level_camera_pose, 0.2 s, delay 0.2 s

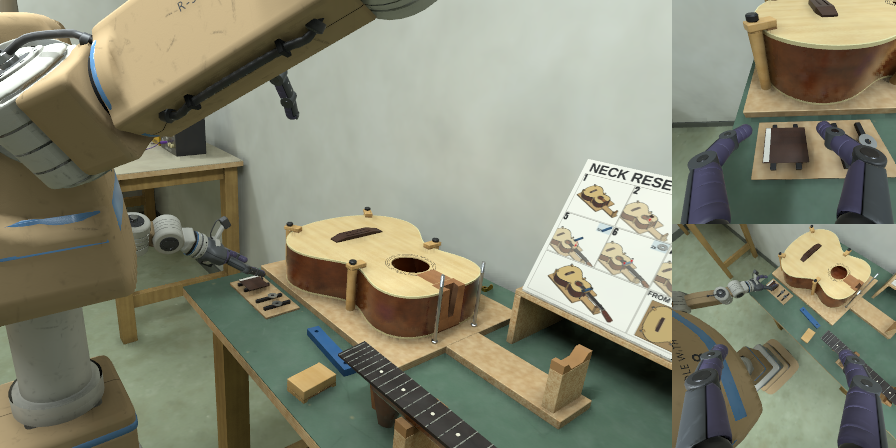R -122 76 637, -1 83 56, 98 13 -17, 126, tips 0 -74 146, 0 74 147. L -191 548 1145, 69 53 50, 58 0 -81, 75, tips 0 46 146, 0 -46 147. Base. Camera 612, 1 35 94, 100 -4 0
R469519409499583556598513483126t500500500i500500500 L452637536569553550558500419075t500500500i500500500 B500500500

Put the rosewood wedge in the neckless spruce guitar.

R470519409499583556598513483126 L453647537568553550559500419076t500501499
